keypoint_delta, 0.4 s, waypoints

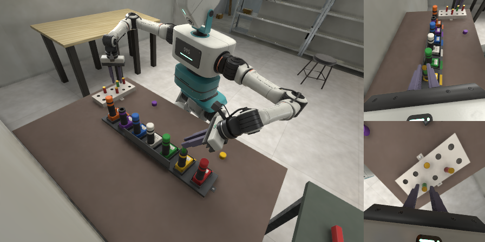R -364 674 1017, 0 100 0, -99 0 -13, 36. L 69 535 426, -62 75 24, 38 1 93, 16. Base. Camera 747, 7 70 71, 100 -9 0

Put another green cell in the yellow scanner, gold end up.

R500499500500501499500500499 L500529500494500485507500515
